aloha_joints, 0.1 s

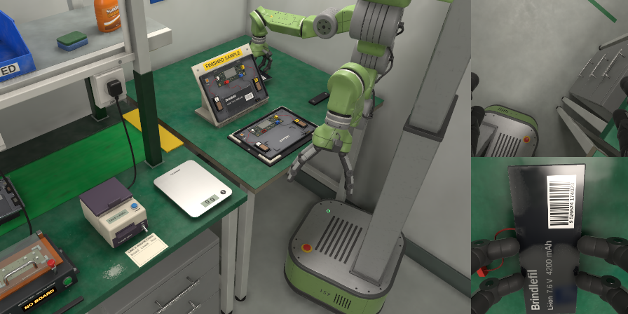R joints 4 35 15 34 148 102 77, 633 -239 789, 0 0 -100, 40 92 0, 48, tips 18 -32 133, 18 31 132, -18 31 132, -18 -32 133. L joints 94 -35 54 121 105 164 -148, 59 507 1013, -3 38 -93, 93 34 11, 126, tips 18 74 147, 18 -74 147, -18 -74 147, -18 74 147. Torso joints 732. Base. Camera -131 1280 1746, 37 -66 -65, -86 -51 3
[1.648, -0.612, 0.949, 2.112, 1.841, 2.869, -2.578, 1.00, 0.018, 0.074, 0.147, 0.018, -0.074, 0.147, -0.018, -0.074, 0.147, -0.018, 0.074, 0.147, 0.075, 0.617, 0.270, 0.600, 2.582, 1.788, 1.351, 0.38, 0.018, -0.032, 0.133, 0.018, 0.031, 0.132, -0.018, 0.031, 0.132, -0.018, -0.032, 0.133, 0.732, 0.000, 0.000, 0.000]

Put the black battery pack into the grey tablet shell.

[1.650, -0.611, 0.948, 2.112, 1.842, 2.869, -2.579, 1.00, 0.018, 0.074, 0.147, 0.018, -0.074, 0.147, -0.018, -0.074, 0.147, -0.018, 0.074, 0.147, 0.075, 0.564, 0.366, 0.647, 2.524, 1.910, 1.292, 0.26, 0.018, -0.023, 0.130, 0.018, 0.018, 0.127, -0.018, 0.018, 0.127, -0.018, -0.019, 0.128, 0.732, 0.000, 0.000, 0.000]
